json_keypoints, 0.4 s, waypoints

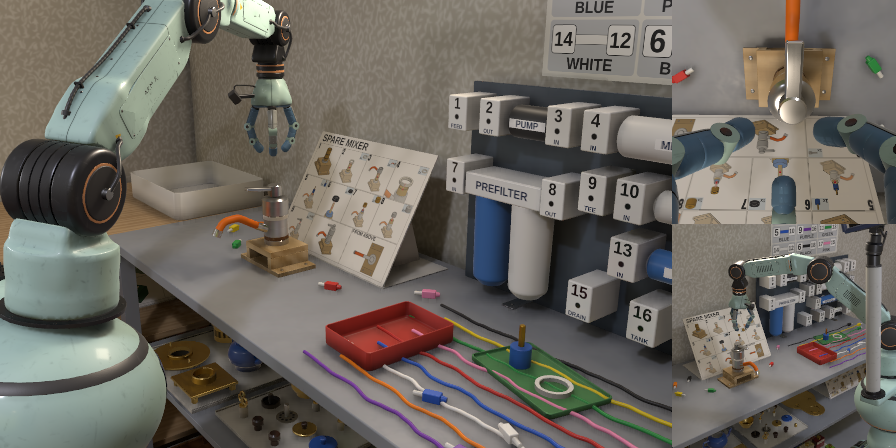R 538 310 274, -1 0 -100, 57 82 0, 45, tips 0 -31 146, 27 15 146, -27 15 146. Base. Camera -345 -907 547, 63 72 -29, 75 -66 -1
{"arm": {"points": [539.5, 309.8, 394.1, 519.9, 283.1, 274.2, 557.1, 336.9, 274.0], "thumb": [0.0, -30.5, 146.4], "index": [26.8, 15.3, 146.2], "middle": [-26.8, 15.3, 146.2]}, "base": [0.0, 0.0, 0.000]}

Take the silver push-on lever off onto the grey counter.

{"arm": {"points": [551.8, 322.3, 337.8, 533.2, 295.5, 217.7, 570.8, 349.5, 217.9], "thumb": [0.0, -31.5, 146.7], "index": [27.1, 15.4, 146.3], "middle": [-27.1, 15.4, 146.3]}, "base": [-0.1, -0.4, 0.000]}
